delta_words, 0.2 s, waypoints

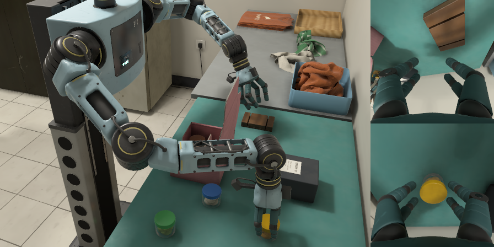R 217 715 620, 13 99 -4, 32 0 95, 59, tips 19 -38 131, 19 38 131, -19 38 131, -19 -38 131. L 266 645 1123, 42 82 -40, 69 0 72, 50, tips 19 33 131, 19 -33 131, -19 -33 131, -19 33 131. Base. Camera 767, 0 55 83, 100 0 0

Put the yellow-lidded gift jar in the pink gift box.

R right 0 tipaway 0 close 12t500509500i500491500m500491500r500509500 L right 0 close 1i500500500m500500500r500500500 B500500500
